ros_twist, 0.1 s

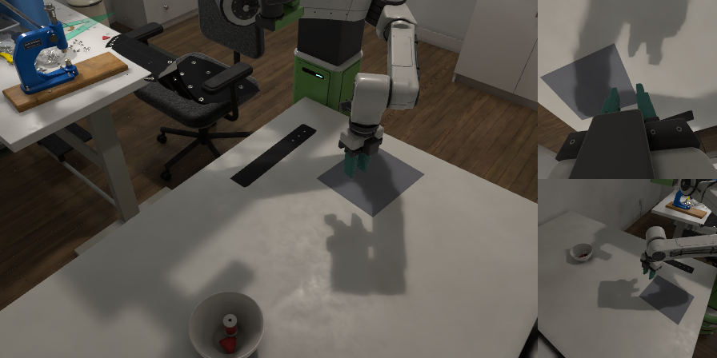R 337 385 925, 0 0 -100, 95 -30 0, 32. Camera 1110 760 1690, -55 -47 -70, -65 76 0

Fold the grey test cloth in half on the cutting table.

twist: {linear: {x: -0.226, y: -0.014, z: -0.047}, angular: {x: -0.02, y: 0.02, z: 0.37}}
gripper: {position: 0.032}
